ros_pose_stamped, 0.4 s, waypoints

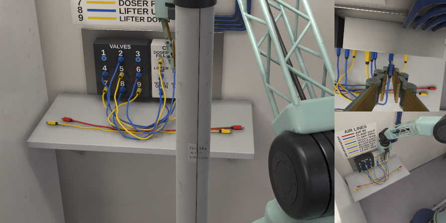R 886 316 196, 6 -1 -100, -5 -100 1, 13. Camera -681 174 856, 87 10 -48, 11 -99 -1
pose: {position: {x: 0.8862, y: 0.3158, z: 0.1958}, orientation: {x: 0.999, y: -0.024, z: 0.032, w: 0.005}}
gripper: {position: 0.0131}

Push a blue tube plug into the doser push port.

pose: {position: {x: 0.8925, y: 0.3156, z: 0.1908}, orientation: {x: 0.999, y: -0.006, z: 0.040, w: 0.000}}
gripper: {position: 0.0004}
